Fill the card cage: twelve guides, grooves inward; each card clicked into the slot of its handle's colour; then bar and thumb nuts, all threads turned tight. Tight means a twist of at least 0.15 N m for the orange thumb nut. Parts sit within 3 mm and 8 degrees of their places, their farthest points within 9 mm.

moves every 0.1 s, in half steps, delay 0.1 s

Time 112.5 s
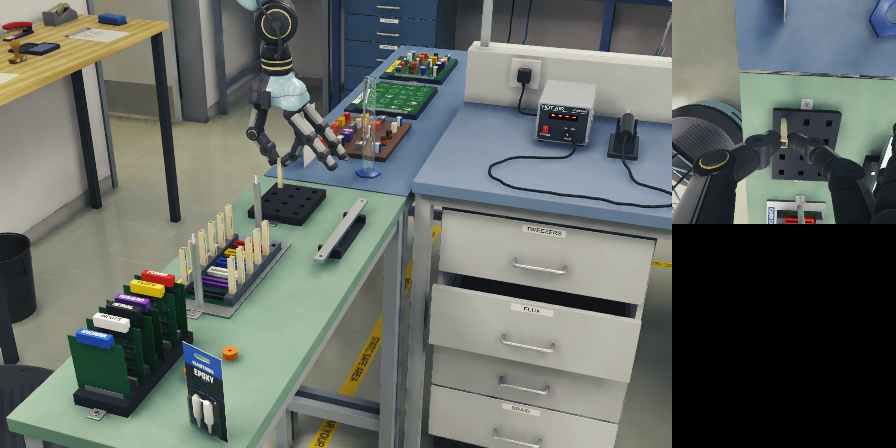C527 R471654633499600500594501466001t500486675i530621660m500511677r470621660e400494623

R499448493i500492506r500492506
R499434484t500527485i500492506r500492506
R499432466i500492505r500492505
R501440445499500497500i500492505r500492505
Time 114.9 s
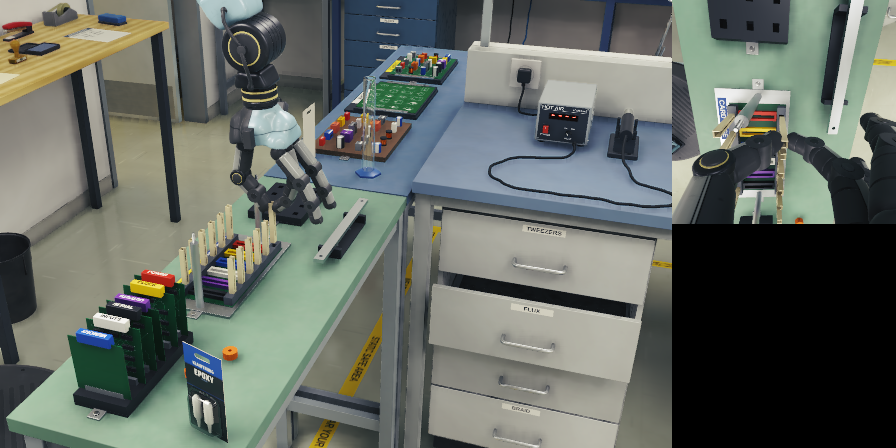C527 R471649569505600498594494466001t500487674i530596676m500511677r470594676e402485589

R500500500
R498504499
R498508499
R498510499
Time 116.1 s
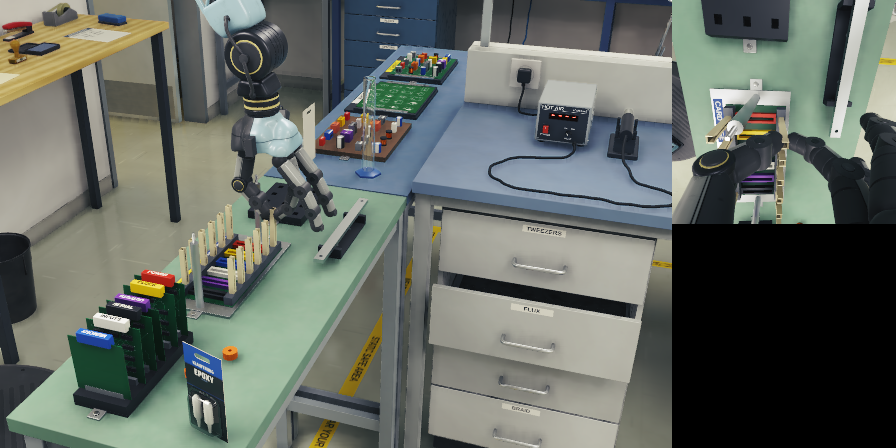C527 R472652569505600498594495466001t500488673i530596676m500512677r470594676e405488589

R497528501
R500500500500500500500
R497498501
R497502501
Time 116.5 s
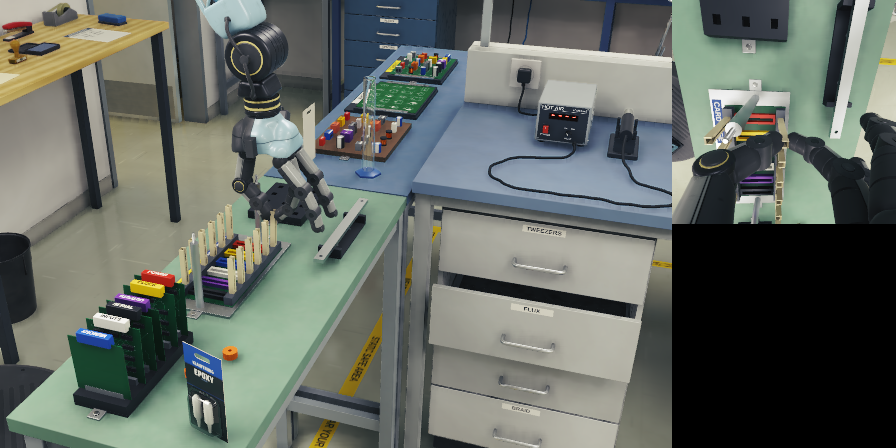C527 R472653569505600498594495466001t500488674i530596676m500512677r470594676e405488589

hold
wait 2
R498502499
R497506501501500503500
R497512501
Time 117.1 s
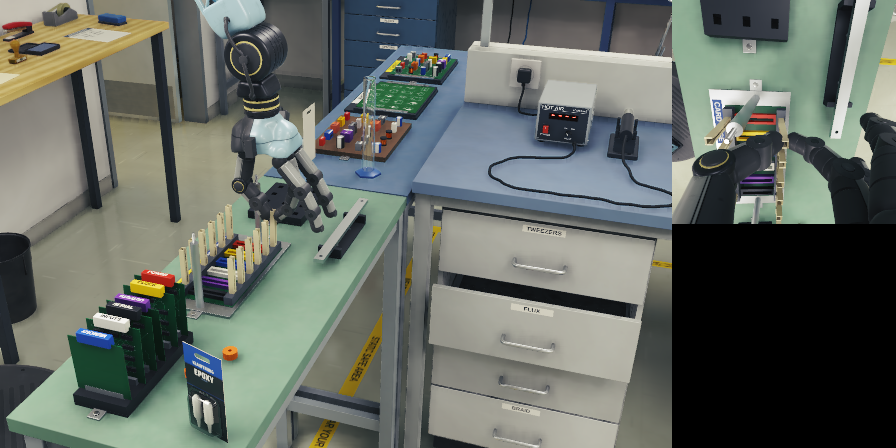C527 R471653569505600498594495466001t500488674i530596676m500512677r470594676e405488589

R497516501
R497520501
R497524501
R497528501
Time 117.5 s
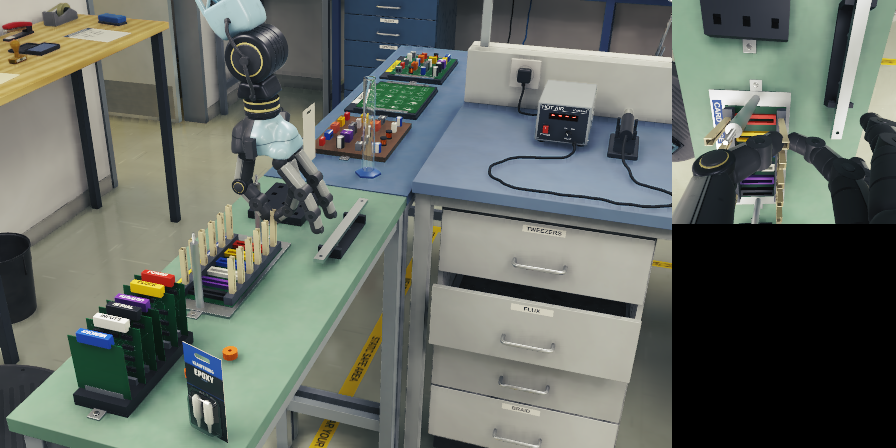C527 R472653569504600498594495466000t500488673i530596676m500512677r470594676e406488589

R496532500
R496532500
R496532500
R497534501
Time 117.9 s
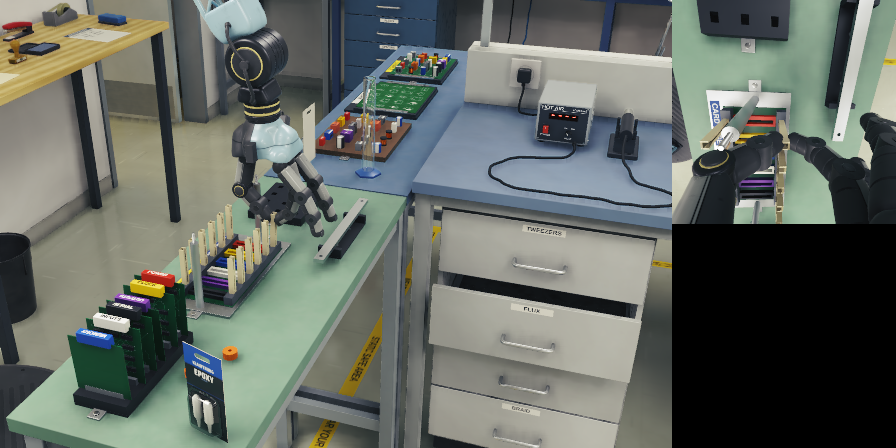C527 R472655569505600498594495466000t500489673i530596676m500512676r470594676e407489589

R497534501
R503502499500500500500
hold
hold
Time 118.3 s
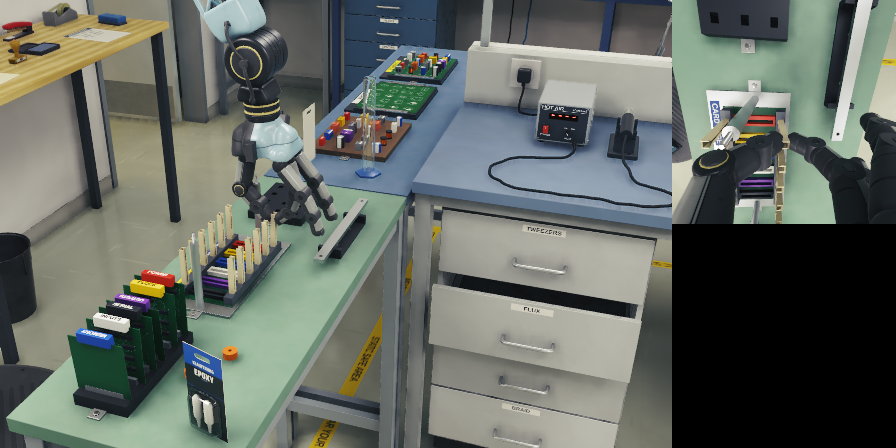C527 R472654569505600498594494466001t500488673i530596676m500512676r470594676e406489589

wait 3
Rt500525487i500499500m500460475
Rt500512495m500479491
R500506500t500499500i500501500m500499500
Ri500501500m500500501
R500506500m500501500
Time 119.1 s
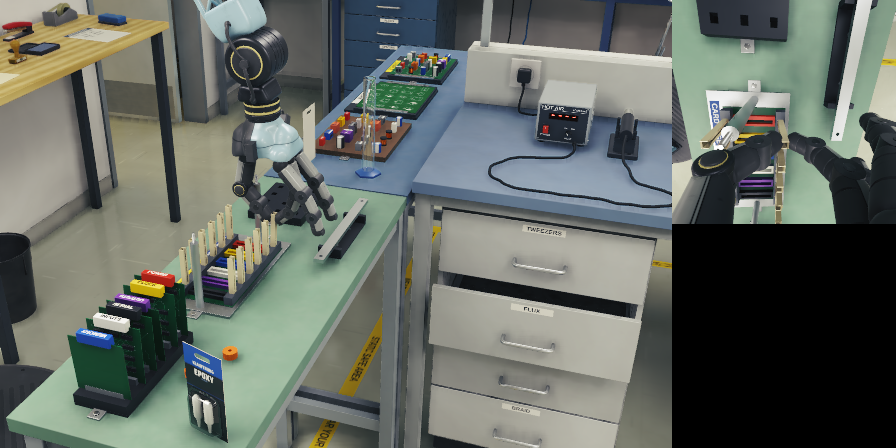C527 R472654569505600498594495466003t500486674i530596676m500513677r470594676e406489589

Rt500500499
R500502500t500499500i500502499m500501499r500502499
R500490500t500498500
R500472500m500501500
R500446500
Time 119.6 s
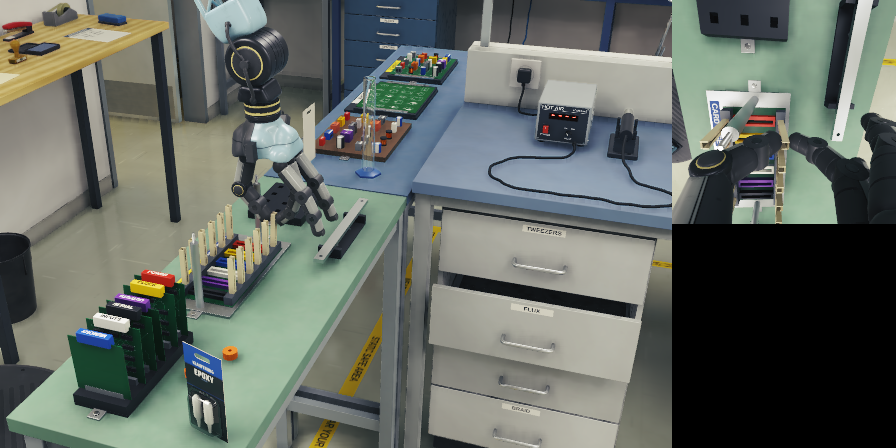C527 R472654569505600498594495466006t500485673i530597676m500515677r470595675e406489589

R499428497
R495426488500504500500t500498501i500513492m500501500r500513494
R487434473499510502500t500497502i500519488m500502501r500516491
R474448449499524502500t500496502i500520487r500520488
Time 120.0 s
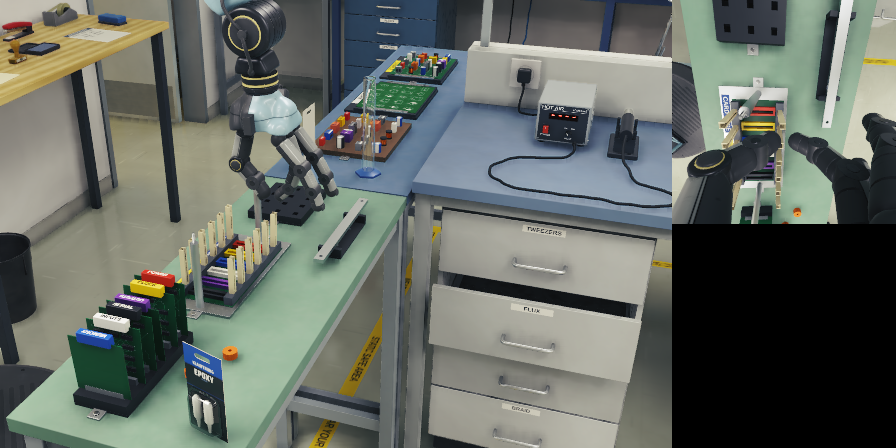C527 R471641568505600498594494465008t500484673i530600674m500515677r470599674e397481589

R463460426500540500500i500515489m500502501r500517488
R455474411500560500500t500498501i500509493r500513491
R450486403500576500500i500504496r500507494
R450494403500584500500i500504496
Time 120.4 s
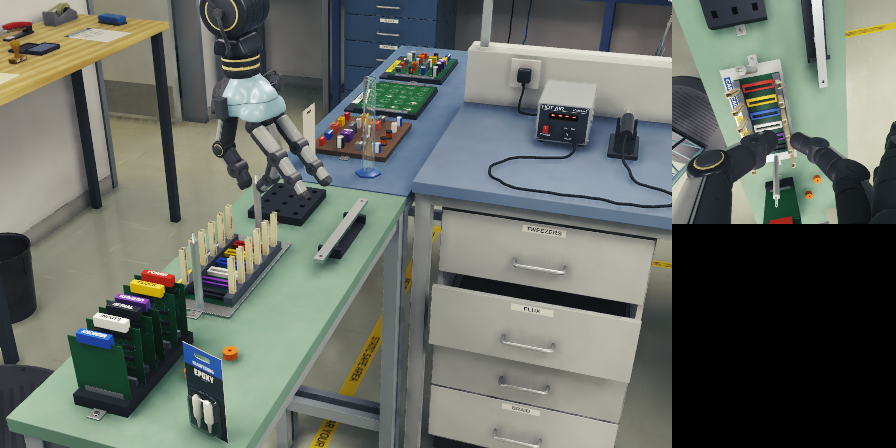C527 R464632554504600496580494440013t500481675i530621660m500517678r470621660e390476586

R448500403500586500500r500502498
R451502402497586501500i500503497r500503497
R450502403497586501500r500503497
R448500403497582501500r500505496
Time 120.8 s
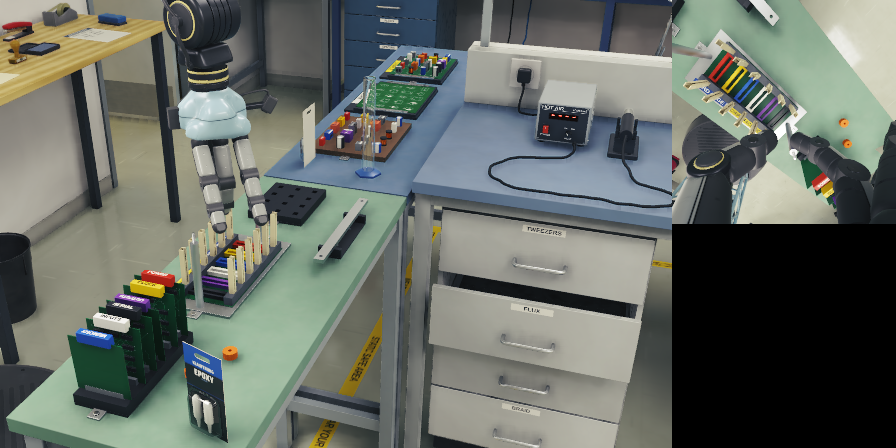C527 R453631533502600495529494405014t500480676i530621661m500518678r470621660e390476585

R448502398497576501500i500503497r500503497
R453508405499558502500
R458514419499538502500i500503497r500505496
R470522445497518501500i500503497r500505496
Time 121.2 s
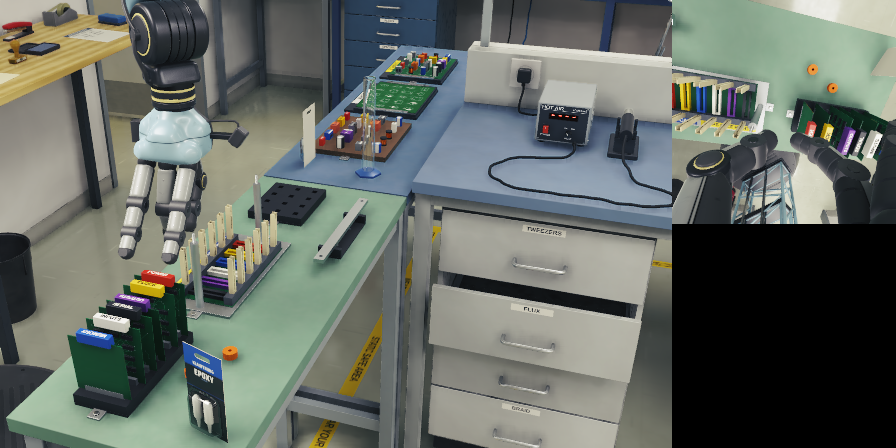C527 R442631513498600494475494403014t500480676i530619662m500518678r470620661e395479581

R482528469498508499500i500503497
R493526487i500503497
R498518495i500503497
Ri500504496
